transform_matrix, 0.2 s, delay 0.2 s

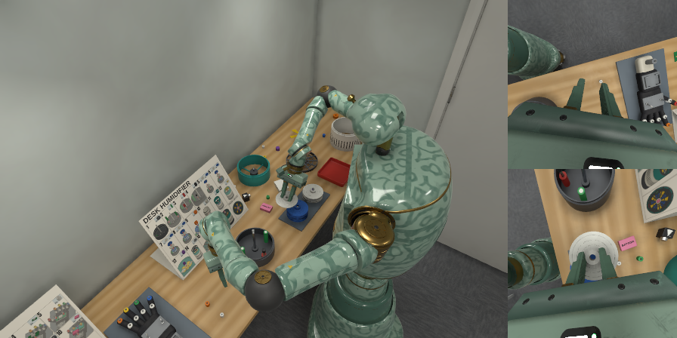R 360 -113 147, 15 36 -92, 94 -33 2, 25. L 434 334 214, -22 26 -94, 74 67 1, 28. Base. Camera 132 837 1251, 26 -67 -69, -95 -30 -6
right matrix: 0.295 0.944 0.148 0.360 0.872 -0.329 0.363 -0.113 0.391 0.022 -0.920 0.147; gripper: 0.025
left matrix: -0.635 0.739 -0.225 0.434 0.693 0.674 0.255 0.334 0.340 0.006 -0.940 0.214; gripper: 0.028
base: 0.000 0.000 0.000

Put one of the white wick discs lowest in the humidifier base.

right matrix: 0.287 0.946 0.151 0.409 0.870 -0.323 0.372 -0.013 0.401 0.025 -0.916 0.184; gripper: 0.000
left matrix: -0.635 0.739 -0.225 0.434 0.694 0.674 0.254 0.334 0.340 0.005 -0.941 0.214
